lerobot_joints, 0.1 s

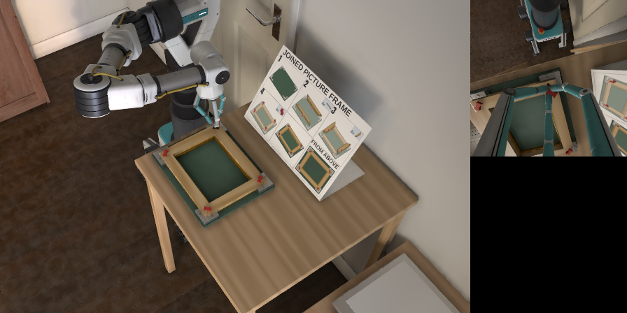R joints 118 42 -104 132 -80 78 -139, 336 -76 913, 4 4 -100, 68 73 5, 4, tips 0 -7 199, 8 5 199, -8 5 200. Torso joints 268. Base. Camera 1371 -647 2322, -50 32 -81, 53 85 1
{"j1.pos": 117.8, "j2.pos": 41.7, "j3.pos": -103.7, "j4.pos": 132.3, "j5.pos": -79.7, "j6.pos": 78.1, "j7.pos": -139.0, "grip.pos": 3, "thumb_x.pos": 0.0, "thumb_y.pos": -6.9, "thumb_z.pos": 198.5, "index_x.pos": 7.8, "index_y.pos": 4.8, "index_z.pos": 199.0, "middle_x.pos": -8.4, "middle_y.pos": 5.1, "middle_z.pos": 199.5, "t1.pos": 268.1, "forward.pos": 0.0, "left.pos": 0.0, "turn_left.pos": 0.0}

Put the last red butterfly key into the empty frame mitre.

{"j1.pos": 116.6, "j2.pos": 41.5, "j3.pos": -104.5, "j4.pos": 132.8, "j5.pos": -81.6, "j6.pos": 77.3, "j7.pos": -138.1, "grip.pos": 7, "thumb_x.pos": 0.0, "thumb_y.pos": 7.5, "thumb_z.pos": 193.0, "index_x.pos": -13.5, "index_y.pos": -6.1, "index_z.pos": 189.1, "middle_x.pos": 13.0, "middle_y.pos": -6.8, "middle_z.pos": 189.1, "t1.pos": 268.1, "forward.pos": 0.1, "left.pos": 0.0, "turn_left.pos": 0.0}
